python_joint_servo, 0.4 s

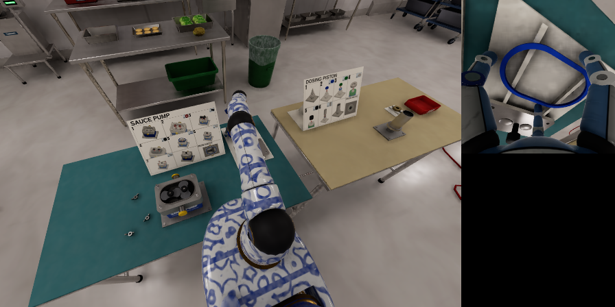R joints 7 79 -26 40 28 64 66, 677 -168 23, 0 -1 -100, 0 -100 1, 140, tips 0 -78 147, 68 39 147, -67 39 146. Torso joints 595. Base. Head -20 54. Camera 8 126 809, 55 -20 -81, -34 -94 0
arm.servo_j([0.114, 1.386, -0.451, 0.702, 0.488, 1.125, 1.144])
arm.gripper.move(0.140)
arm.move_thumb(0.000, -0.078, 0.147)
arm.move_index(0.068, 0.039, 0.147)
arm.move_middle(-0.067, 0.039, 0.146)
torso.move(0.595)
base.move(0.000, 0.000, 0.000)
head.move(-0.351, 0.951)

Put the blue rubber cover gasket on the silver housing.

arm.servo_j([0.114, 1.386, -0.451, 0.702, 0.488, 1.124, 1.144])
arm.gripper.move(0.123)
arm.move_thumb(0.000, -0.068, 0.147)
arm.move_index(0.059, 0.034, 0.147)
arm.move_middle(-0.060, 0.035, 0.146)
